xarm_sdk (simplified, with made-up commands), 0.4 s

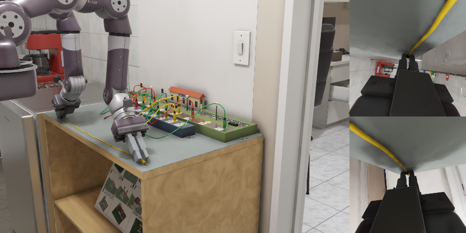R 345 -340 18, -8 -74 -67, 99 -10 0, 11. L 338 261 18, -1 75 -66, -100 -2 0, 10. Base. Camera -167 -1174 408, 58 77 -27, 80 -61 -1
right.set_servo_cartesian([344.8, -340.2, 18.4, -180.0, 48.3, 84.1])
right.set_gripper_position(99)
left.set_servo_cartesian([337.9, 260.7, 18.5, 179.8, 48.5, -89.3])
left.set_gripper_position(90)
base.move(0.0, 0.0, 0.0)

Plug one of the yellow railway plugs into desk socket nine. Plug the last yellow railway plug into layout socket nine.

right.set_servo_cartesian([349.1, -340.4, 24.0, -180.6, 48.0, 83.8])
right.set_gripper_position(0)
left.set_servo_cartesian([337.3, 257.6, 25.7, 179.5, 48.2, -89.2])
left.set_gripper_position(0)
base.move(-0.1, -0.2, 0.0)
